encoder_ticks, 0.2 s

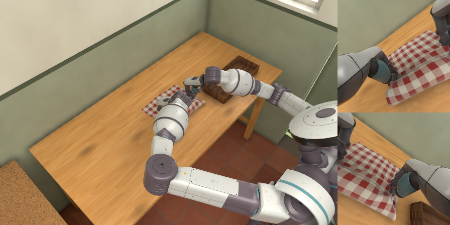R joints 95 34 -49 101 38 -90 46, 853 -130 50, 1 0 -100, 100 0 1, 0, tips 21 46 154, 31 62 155, 7 59 153. L joints 136 36 -105 100 59 -65 74, 852 78 52, 1 1 -100, -100 0 -1, 0, tips 20 -51 154, 29 -62 155, 6 -61 154. Torso joints 283. Base. Camera 159 773 1246, 45 -46 -77, -72 -70 0
3126,2430,1495,3200,2475,1019,2573,0,21,46,154,31,62,155,7,59,153,3595,2460,848,3189,2724,1309,2888,0,20,-51,154,29,-62,155,6,-61,154,283,0,0,2048

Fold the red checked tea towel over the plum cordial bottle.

3130,2424,1494,3184,2474,1025,2566,0,23,63,147,29,56,151,6,63,152,3592,2455,851,3173,2728,1313,2878,0,23,-65,147,29,-57,152,6,-63,153,283,0,0,2048
